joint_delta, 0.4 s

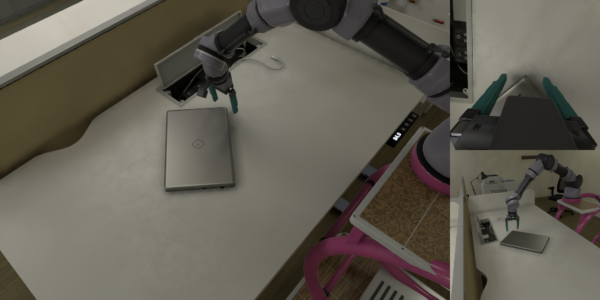R joints -20 59 -9 80 -19 52 94, 880 22 39, 0 -21 -98, -100 -3 0, 80. Camera 267 671 922, 43 -45 -79, -74 -67 -2

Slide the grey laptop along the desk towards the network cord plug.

R484528511469477506520500
